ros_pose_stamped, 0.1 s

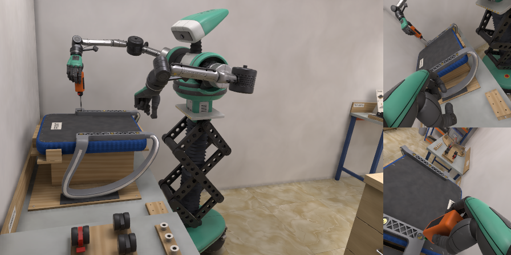R 598 -251 444, -2 -2 -100, 10 99 -2, 34, tips 26 18 124, 21 69 126, 4 66 125, -13 58 121, -27 63 110. L 365 446 436, 1 0 -100, -16 99 -1, 13, tips 17 -27 106, 17 -66 107, 6 -43 74, -10 -41 65, -21 -39 59. Base. Camera 622 1466 739, -37 -88 -30, -93 36 10
right_pose: {position: {x: 0.5980, y: -0.2515, z: 0.4442}, orientation: {x: -0.052, y: -0.999, z: 0.012, w: 0.007}}
right_gripper: {position: 0.0343}
right_thumb: {thumb_x: 0.0256, thumb_y: 0.0181, thumb_z: 0.1244}
right_index: {index_x: 0.0213, index_y: 0.0689, index_z: 0.1260}
right_middle: {middle_x: 0.0037, middle_y: 0.0660, middle_z: 0.1249}
right_ring: {ring_x: -0.0127, ring_y: 0.0583, ring_z: 0.1206}
right_little: {little_x: -0.0271, little_y: 0.0632, little_z: 0.1096}
left_pose: {position: {x: 0.3653, y: 0.4462, z: 0.4365}, orientation: {x: -0.080, y: 0.997, z: -0.002, w: 0.003}}
left_gripper: {position: 0.0127}
left_thumb: {thumb_x: 0.0172, thumb_y: -0.0270, thumb_z: 0.1061}
left_index: {index_x: 0.0173, index_y: -0.0663, index_z: 0.1075}
left_middle: {middle_x: 0.0059, middle_y: -0.0431, middle_z: 0.0738}
left_ring: {ring_x: -0.0098, ring_y: -0.0407, ring_z: 0.0655}
left_little: {little_x: -0.0211, little_y: -0.0392, little_z: 0.0593}
base: {forward: 0.0000, left: 0.0000, turn_left: 0.000}

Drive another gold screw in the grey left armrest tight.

right_pose: {position: {x: 0.5979, y: -0.2513, z: 0.4443}, orientation: {x: -0.052, y: -0.999, z: 0.013, w: 0.008}}
right_gripper: {position: 0.0193}
right_thumb: {thumb_x: 0.0196, thumb_y: 0.0511, thumb_z: 0.1143}
right_index: {index_x: 0.0204, index_y: 0.0455, index_z: 0.1180}
right_middle: {middle_x: 0.0037, middle_y: 0.0570, middle_z: 0.1209}
right_ring: {ring_x: -0.0127, ring_y: 0.0580, ring_z: 0.1205}
right_little: {little_x: -0.0272, little_y: 0.0635, little_z: 0.1096}
left_pose: {position: {x: 0.3653, y: 0.4461, z: 0.4364}, orientation: {x: -0.080, y: 0.997, z: -0.003, w: 0.003}}
left_gripper: {position: 0.0128}
left_thumb: {thumb_x: 0.0171, thumb_y: -0.0271, thumb_z: 0.1061}
left_index: {index_x: 0.0173, index_y: -0.0662, index_z: 0.1074}
left_middle: {middle_x: 0.0058, middle_y: -0.0432, middle_z: 0.0740}
left_little: {little_x: -0.0214, little_y: -0.0393, little_z: 0.0588}
base: {forward: 0.0001, left: -0.0001, turn_left: 0.000}
